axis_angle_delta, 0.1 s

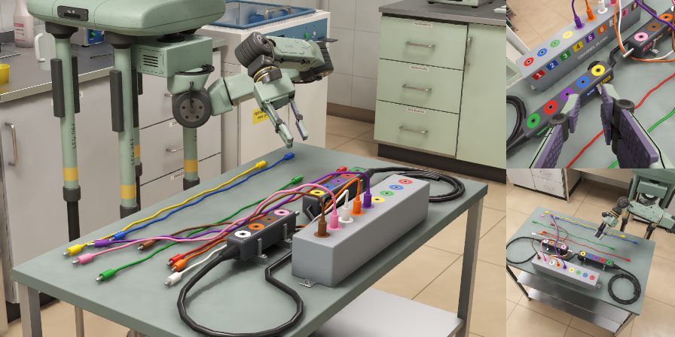R 715 -219 1008, 70 -30 -65, -57 -78 -25, 25. Base. Camera 1705 -1760 1576, -55 77 -33, 81 59 1

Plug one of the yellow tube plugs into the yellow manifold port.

position: -3.9 3.0 -0.2; rotation: 0.57 0.55 -0.61 9.8
base: 0.0 0.0 0.0
